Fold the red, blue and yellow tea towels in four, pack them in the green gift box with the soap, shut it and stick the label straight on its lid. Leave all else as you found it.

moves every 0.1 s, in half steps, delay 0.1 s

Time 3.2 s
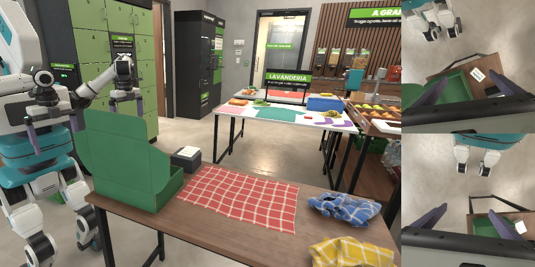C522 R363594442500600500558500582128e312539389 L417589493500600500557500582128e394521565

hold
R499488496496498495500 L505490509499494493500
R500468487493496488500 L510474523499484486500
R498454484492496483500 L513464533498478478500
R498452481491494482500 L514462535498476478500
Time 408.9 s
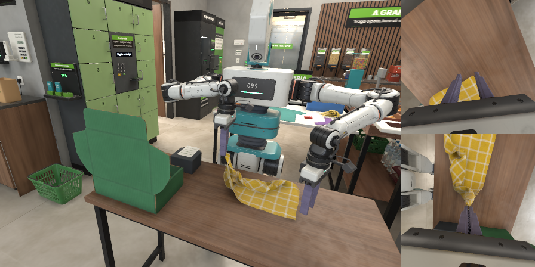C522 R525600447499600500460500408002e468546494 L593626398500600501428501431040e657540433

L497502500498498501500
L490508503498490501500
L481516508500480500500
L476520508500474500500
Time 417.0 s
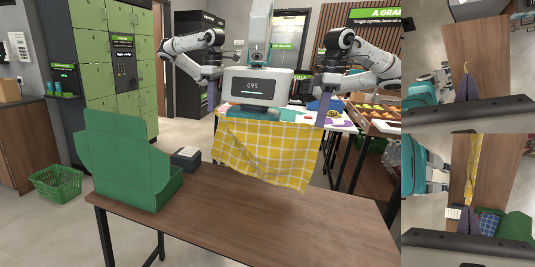C522 R512559461500600500460500408002e463503517 L601559422500600500460500408002e668518444

hold
hold
hold
hold
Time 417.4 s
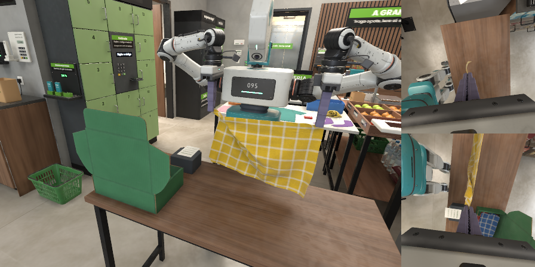C522 R512559461500600500460500408002e463503517 L601559422500600500460500408002e668518444

hold
hold
hold
hold
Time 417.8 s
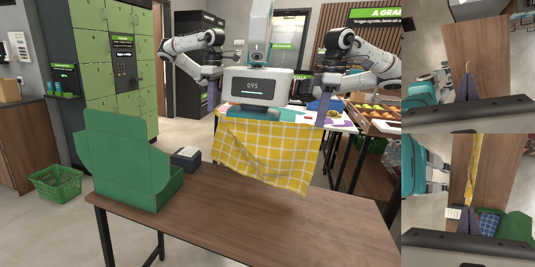C522 R512559461500600500460500408002e463503517 L601559422500600500460500408002e668518444

hold
hold
hold
hold
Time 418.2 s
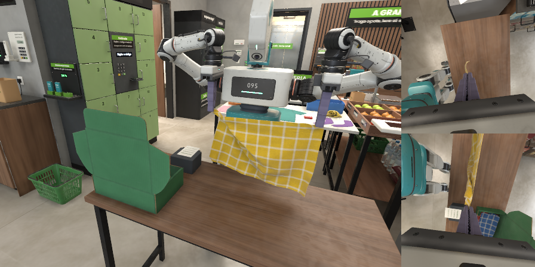C522 R512559461500600500460500408002e463503517 L601559422500600500460500408002e668518444

hold
hold
hold
hold
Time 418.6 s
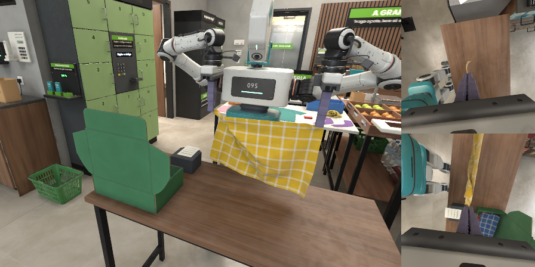C522 R512559461500600500460500408002e463503517 L601559422500600500460500408002e668518444

hold
hold
hold
hold
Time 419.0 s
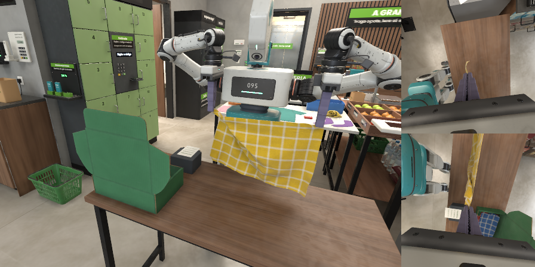C522 R512559461500600500460500408002e463503517 L601559422500600500460500408002e668518444

hold
hold
hold
hold
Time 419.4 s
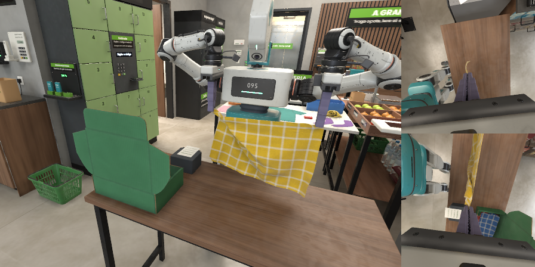C522 R512559461500600500460500408002e463503517 L601559422500600500460500408002e668518444

hold
hold
hold
hold
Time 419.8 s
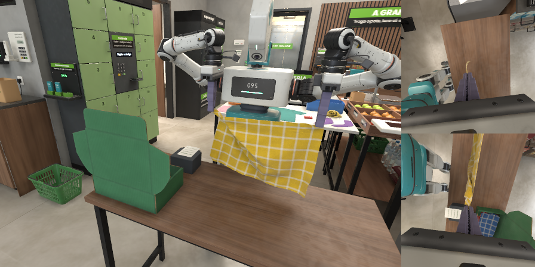C522 R512559461500600500460500408002e463503517 L601559422500600500460500408002e668518444

hold
hold
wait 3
L469504512500498500500
L439508525
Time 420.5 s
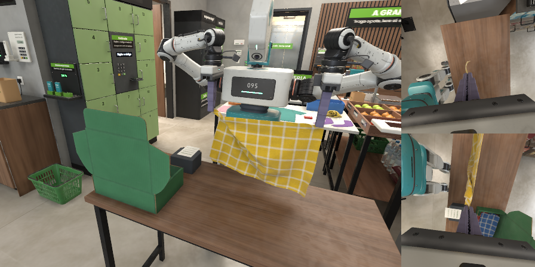C522 R512559461500600500460500408002e463503517 L601559423500600500460500408002e667518443

R497500500 L426510532
L426510532
L428510531e445478485
R500500500500494500500 L429508530
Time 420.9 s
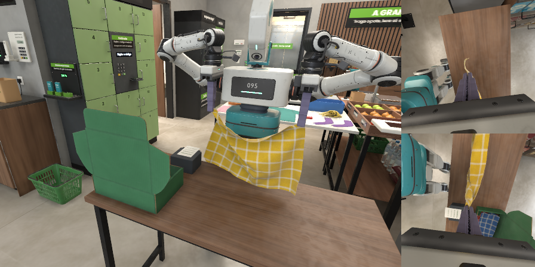C522 R512559461500600500460500408002e463503517 L586561429501600500460500408002e658515439

R500500500500458500500 L428508531
R500500500500418500500 L434510529
R500500500500400500500 L460506516
R500500500502398499500e494520489 L487502505
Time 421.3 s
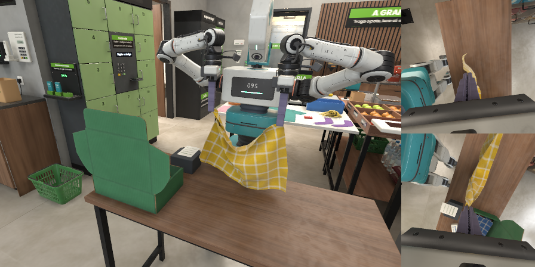C522 R512559461500600500491500400002e462506515 L571563435501600500460500408002e644511436

R502500499500398500500
R502500499500398500500 L503500500
R498500501501398502500e499508496
R500500500500398500500e501496502
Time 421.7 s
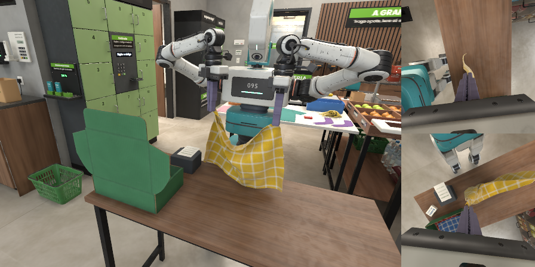C522 R512559461500600500571500430002e461510513 L569564436500600500461500408002e643511436

R501498502500398500500
R500500500500398500500e500500500
R500502500500396500500
R500500500500396500500e498500501
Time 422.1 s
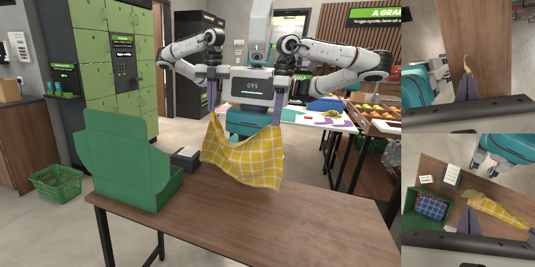C522 R512559461500600500600500491002e461511512 L569564436500600500460500408002e643511436

R500500500500398500500e500494503
R500498500498398501500e500498500
R500500500498398501500e500498503
R500500500500398500500
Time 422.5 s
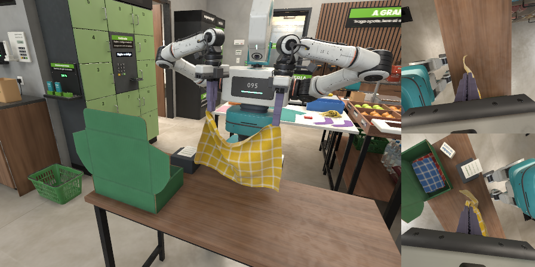C522 R512558461500600500577500564002e460511512 L569564436500600500460500408002e643511436

R500500500500396500500e500502500
R500502500500396500500e501496502
R500500500500398500500e500500500
R500500500500398500500e500498500
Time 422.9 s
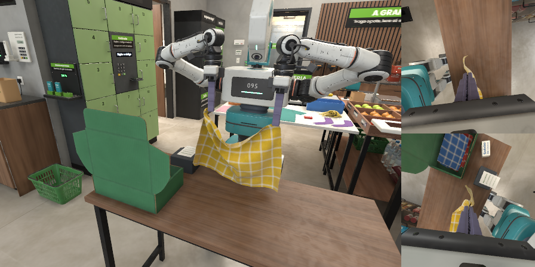C522 R512559461500600500499500600002e460511513 L569564436500600500460500408002e643511436

R500500500500396500500e500502497
R500500500500396500500e501496502
R500500500500398500500
R500498500498398501500e500500500
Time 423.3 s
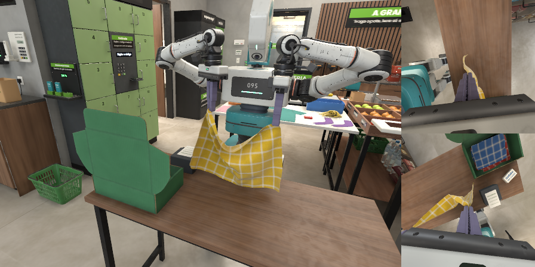C522 R512559461500600500436500577002e460511513 L569564436500600500460500408002e643511436

R500500500500398500500e501494504
R500500500500398500500 L504498499
R500500500500396500500e497518490 L524496489
R500500500500404500500 L547492479
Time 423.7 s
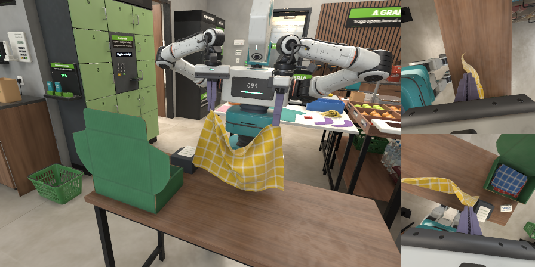C522 R512559461500600500400500509002e460512512 L570564436500600500460500408002e643511436

R500500500500442500500 L557490476
R501500502500480500500 L557492476e547508514
R500500500500496500500 L557492476
L558490477
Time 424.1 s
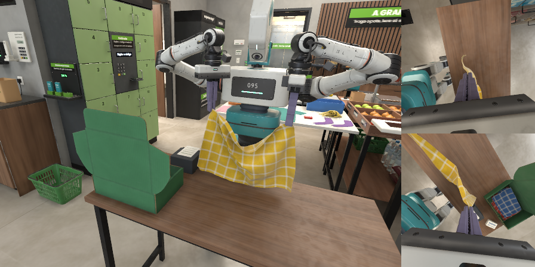C522 R512559461500600500407500464002e460515510 L581562431499600500460500408002e654513438

L557490476
L557492476
L557490476
L553492477
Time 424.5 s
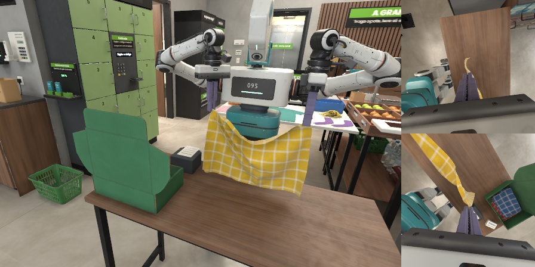C522 R512559461500600500407500464002e460515510 L595560425499600500460500408002e666518442

L532496485
hold
hold
hold
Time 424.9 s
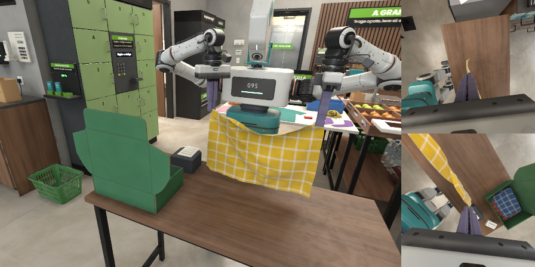C522 R512559461500600500407500464002e460515510 L601559422500600500460500408002e668519443

hold
hold
hold
hold
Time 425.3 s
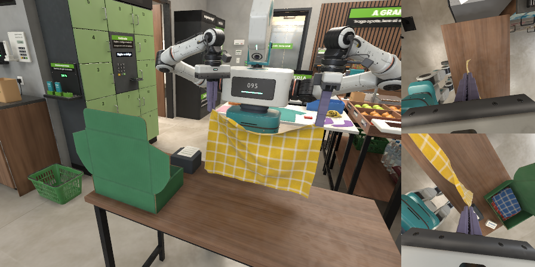C522 R512559461500600500407500464002e460515510 L601559422500600500460500408002e668519443

hold
hold
hold
hold
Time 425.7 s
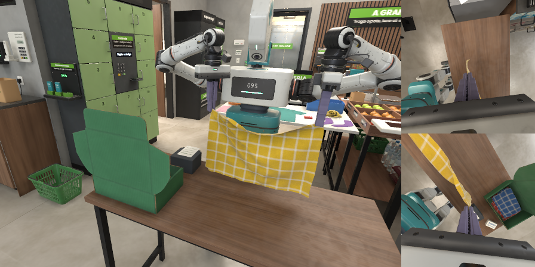C522 R512559461500600500407500464002e460515510 L601559422500600500460500408002e668519443

hold
hold
hold
hold
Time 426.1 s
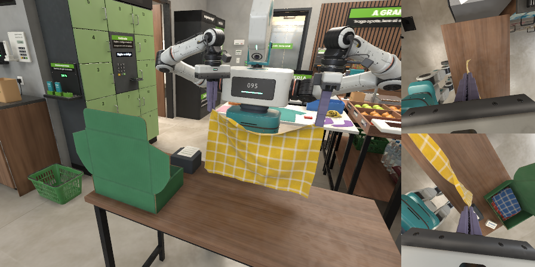C522 R512559461500600500407500464002e460515510 L601559422500600500460500408002e668519443

hold
hold
hold
hold
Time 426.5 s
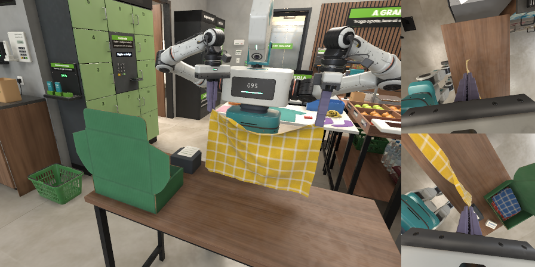C522 R512559461500600500407500464002e460515510 L601559422500600500460500408002e668519443

hold
hold
hold
hold
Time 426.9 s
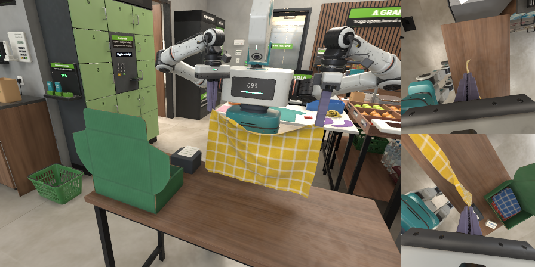C522 R512559461500600500407500464002e460515510 L601559422500600500460500408002e668519443

hold
hold
hold
hold
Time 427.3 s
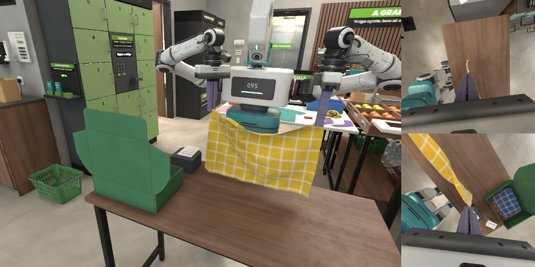C522 R512559461500600500407500464002e460515510 L601559422500600500460500408002e668519443

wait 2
R501504504 L506502501
R499506508500498500500 L510506500
R500508510 L513508500
R500508510500498500500 L511508501502500499500
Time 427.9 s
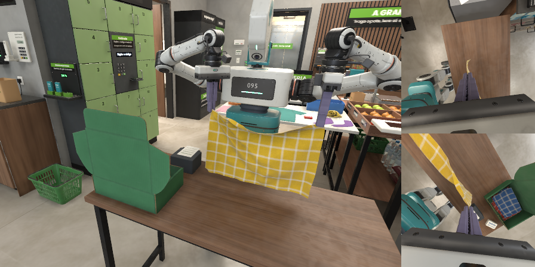C522 R512559462500600500407500463002e459515511 L602559422500600500460500408002e669519443

R500508510 L511508501e507500505
R500508510500498500500 L511508501e511500507
R500508510 L511508501
R500508510 L510508500
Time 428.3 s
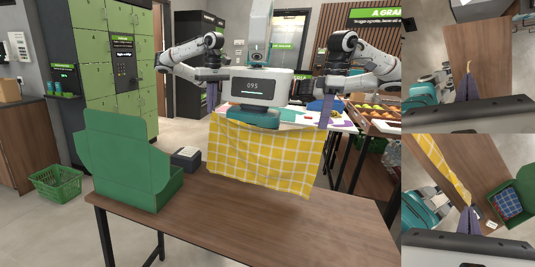C522 R512561464500600500407500462002e458516512 L605561423500600501460501408002e671520445

R499512506 L506512498
R500516500 L502516499
R499520498e498500504 L500518500
R499518498e498500504 L499518498
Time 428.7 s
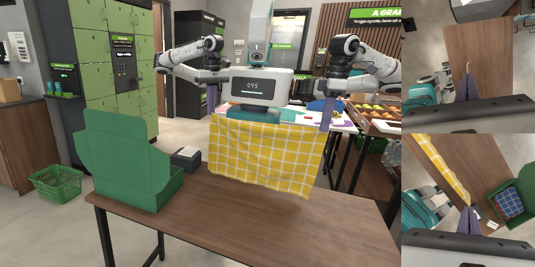C522 R512564466500600500407500462002e457517512 L606564423500600501460501408002e672522445

R499516498500502500500e497508500 L500518497
R500518497 L500518497
R497518492 L498518494
R493518488 L494518489
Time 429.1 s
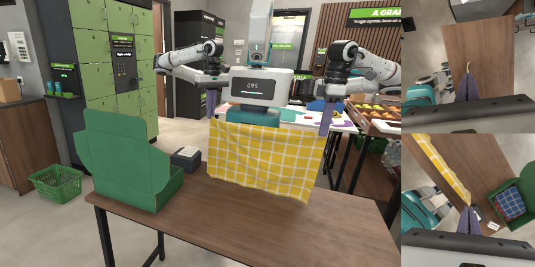C522 R512568465500600500407500463002e456519513 L606568422500600501460501408002e673524445

R493518485500502500500 L493518485
R495518487 L493518485
R495518487 L493518485
R493518485 L493516485
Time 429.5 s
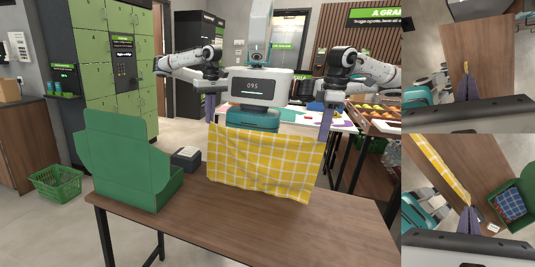C522 R510572462500600501407500464002e456521512 L605572419501600501460501408002e672525444

R493518485498502501500 L493518485
R493518485 L493518485
R492520481 L492520481497500500500
R490522475497500500500 L490524475496500501500
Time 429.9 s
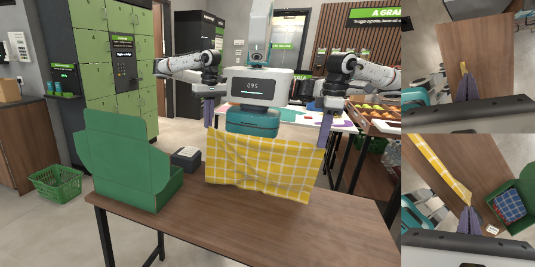C522 R509576459500600500406500465002e456523510 L603576416500600501460501408002e671526443

R488524471496502501500 L489526473497500502500e493502495
R488524471 L488524471497500502500e489500493
R487524474497502500500 L489522473e489500493
R487526474496502501500 L489524473496500501500e488506491
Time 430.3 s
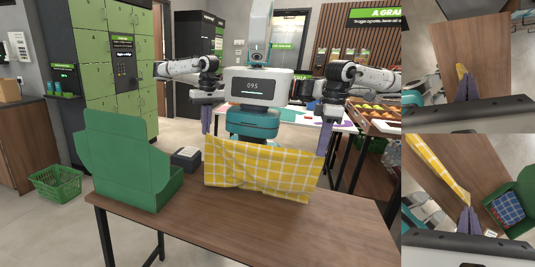C522 R506581453499600498406499466002e457526509 L601581410500600499460498408002e669526441

R488526471 L488526471e491508492
R488524471497500502500 L489524473497500502500
R489524473497502502500 L489524473497500502500
R489524473496502501500 L487524474496500501500
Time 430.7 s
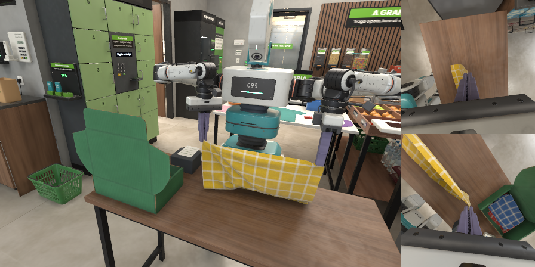C522 R503588446498600496406497467002e458529506 L598588403498600496460496408002e665528439

R486524473 L486524473496500501500
R488524471496500501500e505502493 L488524471497500502500
R488524471492500503500e505502493 L488524471494500502500
R488522471491500505500 L488524471492500503500
